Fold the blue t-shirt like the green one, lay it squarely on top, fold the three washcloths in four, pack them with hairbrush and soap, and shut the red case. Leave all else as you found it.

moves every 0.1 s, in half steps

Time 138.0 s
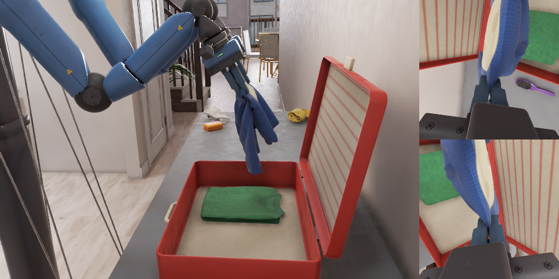C519 R521551487547588495588453489008e428543478 L525551523547588494412547511009e437543555

hold
hold
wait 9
R510506497500500500500 L510506500500500500500
R522512496501500502500 L522512499501500502500
R534520495500500503500 L535520497500500503500
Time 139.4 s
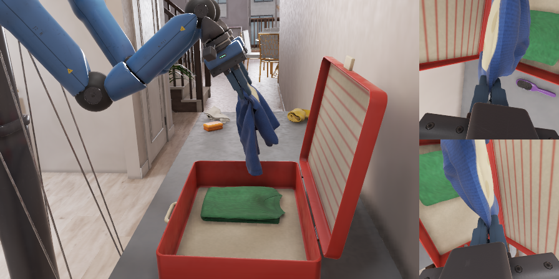C519 R523552487546589495588454489008e429542477 L527552523546589494412546511009e438542554

R541528495500500503500 L542528496501500504500
R542532496501500504500 L542532496501500504500
R539536496501500504500 L536534496
R534536495500500503500 L532534496500498503500
R526536495500500503500 L528536497501498504500
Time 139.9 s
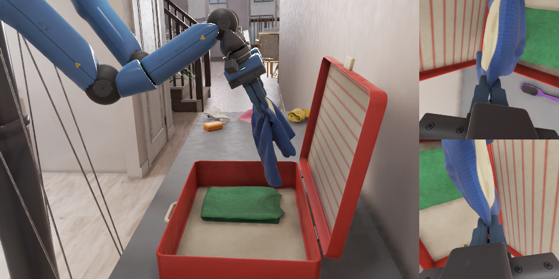C519 R534561486542591495590458489008e435538477 L538561521542590495410543511009e444538553

R522536496500500503500 L523536498
R520540497500500503500 L519540499501500502500
R519542499 L519542499
R516544498 L517544500
R512548496 L513548501
